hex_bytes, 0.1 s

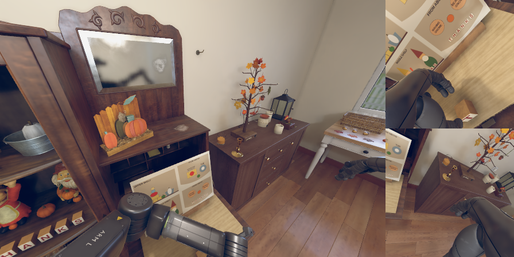R 416 280 200, 0 100 0, -7 0 100, 96, tips 15 -12 123, 21 106 124, 4 106 125, -13 107 122, -28 104 102. L 43 655 244, -15 98 -9, 52 0 -86, 47, tips 14 -16 124, 23 -78 125, 6 -78 125, -10 -40 66, -21 -39 59. Base. Camera 745, 0 45 89, 100 0 0

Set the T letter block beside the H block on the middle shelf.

800800800800800800000800800800800800800800800800800800800800800800801803846800800800814800800800800800800800800800800800800800800800800800800
